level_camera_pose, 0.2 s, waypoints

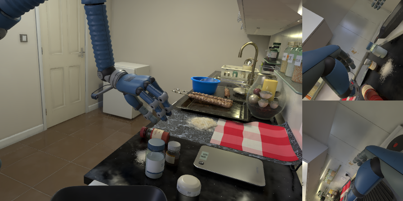R -132 186 204, 49 -7 87, 87 -2 -49, 154, tips 26 -17 196, 37 167 199, 7 168 200, -22 168 194. L 51 292 779, 70 70 -14, -40 55 73, 69, tips 26 -27 198, 42 -122 200, 11 -122 199, -18 -65 106. Camera 401, 2 28 96, 100 -8 0
R467546301549493587587498451154t500500500i500500500m500500500r500500500 L513573445570570486460555573069t500500500i500500500m500500500r500500500

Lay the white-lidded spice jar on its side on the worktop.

L516571437557581488435554554069t500501500
